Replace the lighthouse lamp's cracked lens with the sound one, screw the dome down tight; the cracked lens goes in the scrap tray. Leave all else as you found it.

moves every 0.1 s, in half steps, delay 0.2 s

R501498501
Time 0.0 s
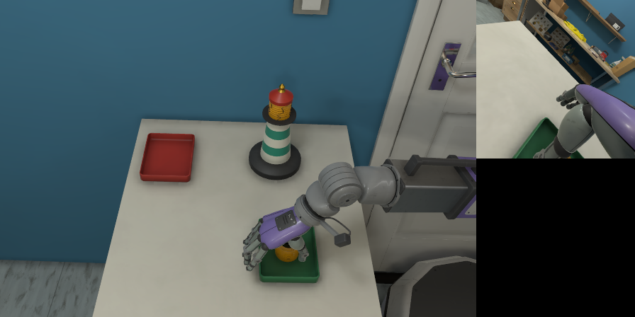C545 R520723395500600500402500482093t515490622i521603619m504605623r487605619l472601598e570679409

hold
Ri501500500r500493502l500498501
Ri502500500m501500500r500464501l501481507
Rm502500500r501442485l504457503
Rm502500500r503440464l509440482
Ri501500500r504463462l509453467
Rr503485473
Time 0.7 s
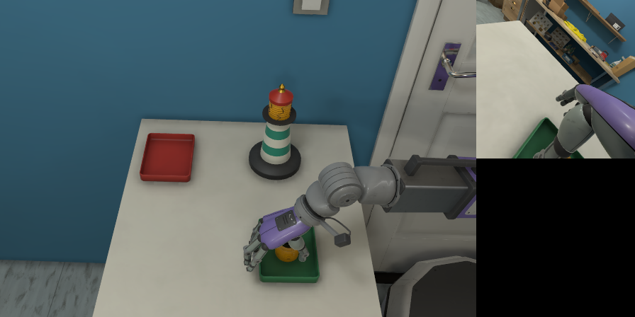C545 R520723395500600500402500482093t515490622i523603619m505605623r487569620l473580605e570679409

Rl502495488
Rr500499495l502498494
R502488511500506500500t500504500i500497501m500496500r500500497
R502474528500518500500t500507500i500494502m500493500
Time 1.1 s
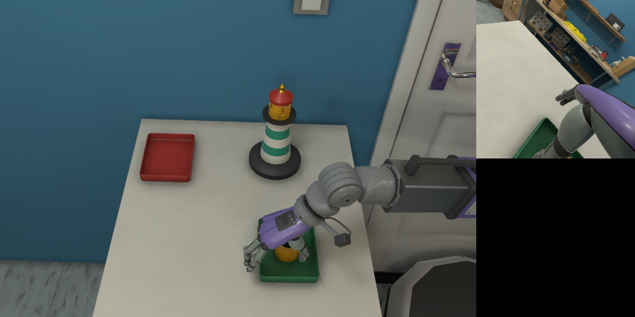C545 R520723395500600500402500482093t515490622i524603619m506605623r491532581l481533574e570679409

R504454551500532500500t500510500i500491503m500490500
R506434571500546500500t500511500i500492502m500489500
R508422588500556500500t500504500i500497501m500495500
R508412596500562500500t500504500i500496501m500496500
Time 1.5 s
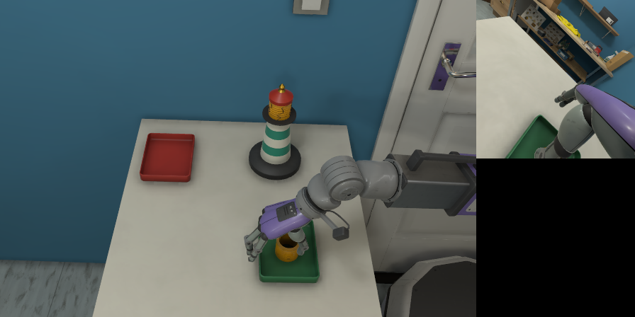C545 R520719400500600500400500493086t515497622i524597621m506598623r491532578l482532571e571675411

R508412599500564500500t500501500i500496501m500499500
R507410598501566501500t500512500i499491501m500493500r500499497l501500498
R506410601503566500500t499500500i500499500m500499500r500499500l500501500
R506408601501566499500t500505500i500498500m500497500r500500499
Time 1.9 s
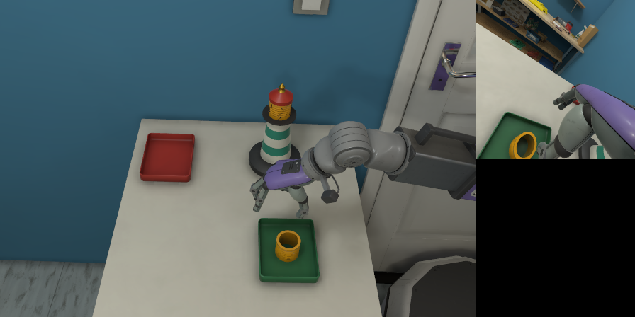C545 R521703418500600499405500532073t515503622i524591623m506591623r491532578l482532571e572662416

R508410602501566499500t500496500i500504500m500503500r500500501
R508412605501566499500m500502500l501500501
R509422609501564499500i500502500
R507432616501564499500
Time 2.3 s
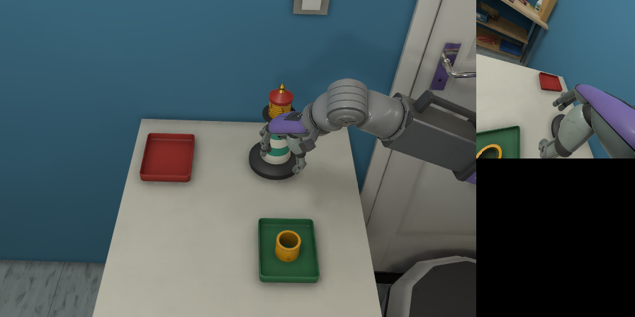C545 R523685437500600499429500570065t515508622i524588623m506589623r492531578l481533570e567647423

R509450623501566499500
R508464629501566499500
R508480626503562500500
R509490621503558500500
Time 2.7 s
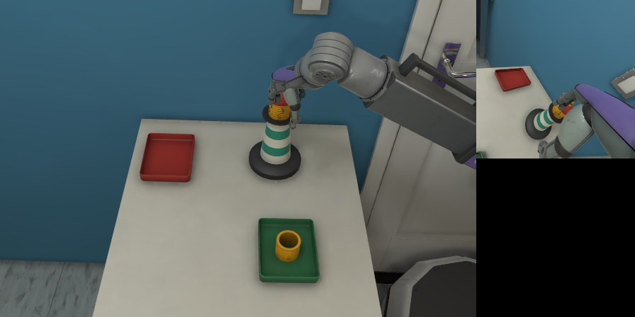C545 R524671462500600499471501596070t515505622i523590623m506590623r492531578l482532571e557633439

R508504596501550499500
R505516567501540499500
R502520534501524499500
R502512514
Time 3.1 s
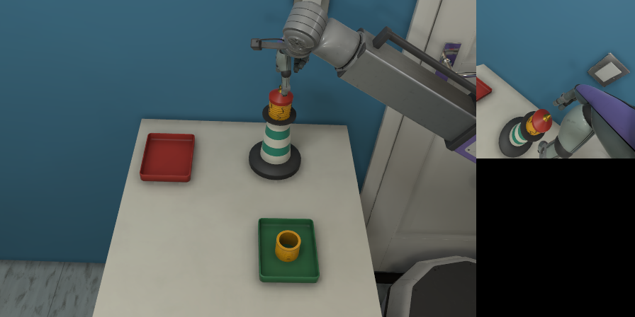C545 R526670482500600500505500600070t515505622i523590623m506590623r492531578l482532571e550632452

hold
hold
hold
hold
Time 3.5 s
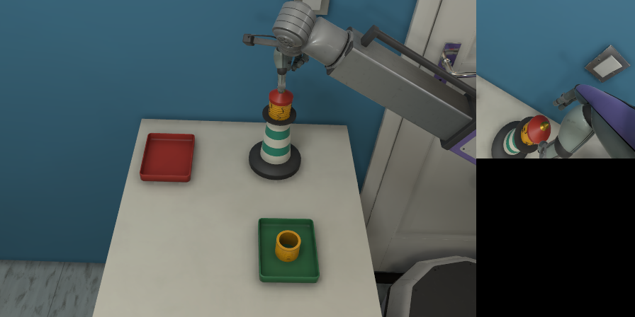C545 R526673487500600500516500599070t515505622i523590623m506590623r492531578l482532571e547634456

hold
hold
R503496500
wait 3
R501516501499506501500
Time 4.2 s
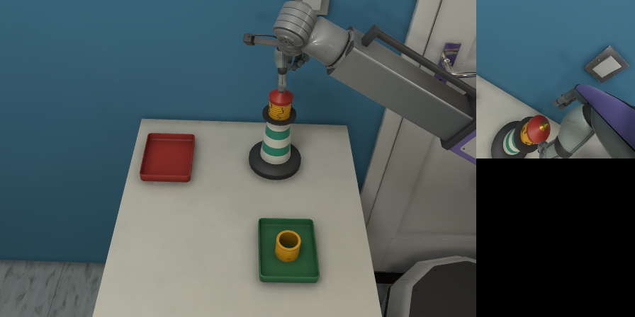C545 R526672487500600500515500599070t515505622i523590623m506590623r492531578l482532571e547634455

R501534501499512501500
R501550501500518500500
R501554501500518500500t500503500i500499500m500498500
R501548501500516500500t500506500i500495500m500495500
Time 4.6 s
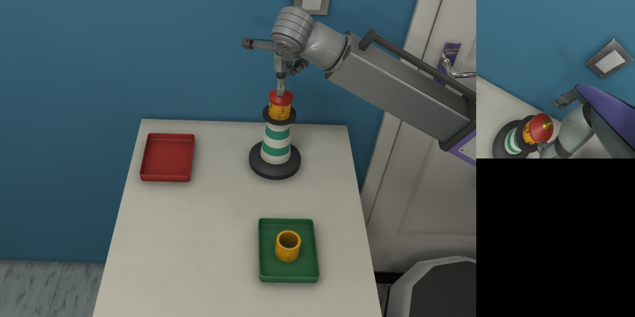C545 R526677487500600500521500598070t515505622i523590623m506590623r492531578l482532571e547637456

R503536500500512500500t500509500i500492500m500492500
R503518500500508500500t500510500i500490500m500490500
Ri500494500m500495500
R501498501t500494500i500495500m500495500
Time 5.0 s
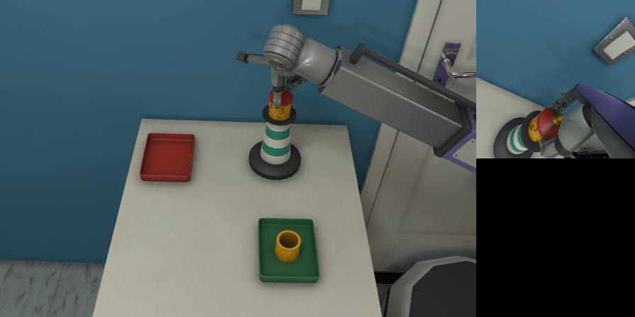C545 R526686487500600500530500595057t515512622i523584623m506584623r492531578l482532571e544645456

Rt501512498i499491500m500492498r500500498l501500499
Rt502532491i499482498m500483495r500499496l501499496
Rt504546483i498475495m500476492
Rr500499496l502499496
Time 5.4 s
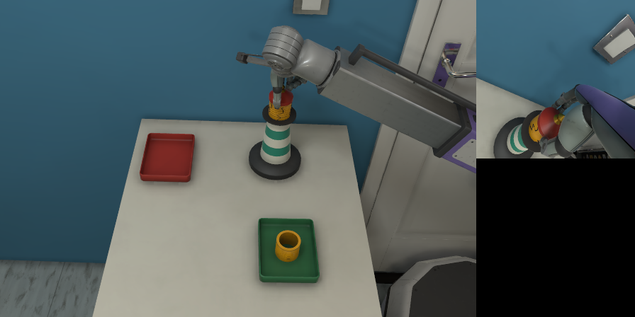C545 R526686487500600500531500595051t515513622i523579623m506579623r492531578l482532570e544646456

Ri497473494m499474491r500499496l502500496
Rt503540485i497475495m499476492r500499496l502500496
Rt502534489i498479497m499480495r500499496l501499496
Rt502527493i499483498m500484496r500499496l500499496
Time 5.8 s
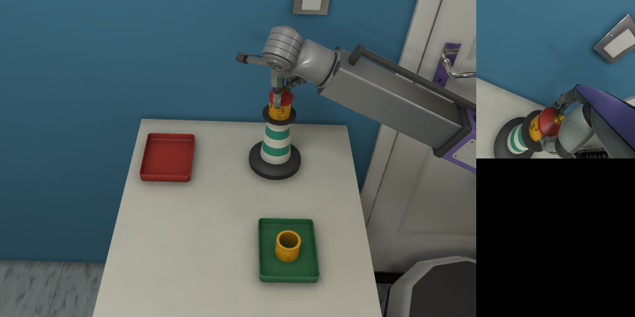C545 R526686487500600500531500595049t515514622i524578623m506578623r492530573l484531564e544646456

R503498500500490500500t501517496i499488499m500489498r500499496l500499496
R501498501500474500500t500511498i499491499m500492498r500499496
R501500501500444500500t500507499i499493500m500493499r500499496l500501498
R500500500500408500500t498507499m500494499r500500496
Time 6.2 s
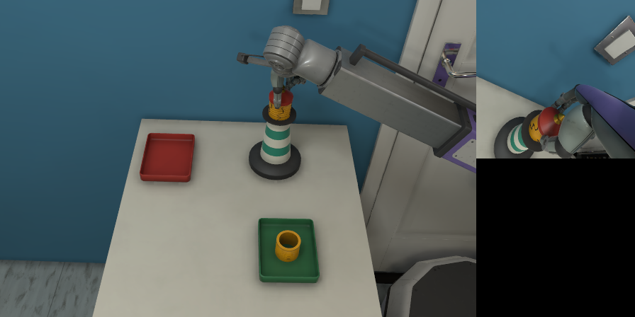C545 R526686487500600500527500596050t516514623i524578623m506579623r492528569l484530559e544646456

R500500500501382501500t499513497i499491499m500491498r500501498l500501500
R501500499500372503500t500520496i499488499m500488498r500501498
R501500499500368503500t502530492i498482497m500483495l501500502
R501498499499366501500t502532491i498481497m500482495r499501498l501500501
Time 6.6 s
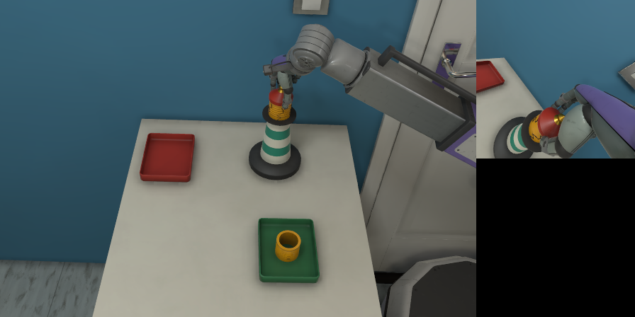C545 R526686487501600500465500594050t515513622i524578623m506578623r492529566l483531557e558647457

R503498500499368501500t501516497i499491499m500491498r500500499
R503498500499368501500t500499500i500501500m500501500r500499500l500500499
R503498500499370501500t499500500i500499500m500499500r500499500
R500498500499368501500t499500500i500499500m500499500
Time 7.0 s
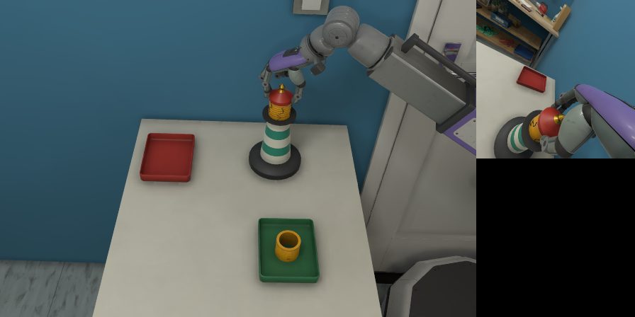C545 R526686487501600500405501530050t516513622i524578623m506579623r492529566l483531557e573647472

R501498501497386503500t499500500i500499500m500499500
R501498501497416503500t500499500i500501500m500501500r500501500l500500501
Rt499496499i500504500m500505500
R501500501499504499500t499493499i499510500m500509500r500501504l500500502
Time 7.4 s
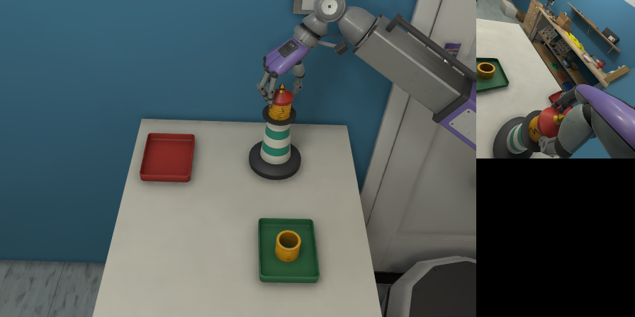C545 R526686486499600501415500447054t516511623i524580623m506580623r492528566l483531557e568646494

R500500500499550499500t499495499i499507500m500507500r499501507l500500508
R501500499499592499500t499500500m500503500l500500506
R503498500500620500500t500502500l500500505
R503496500500630500500t500502500i500499500r500501503
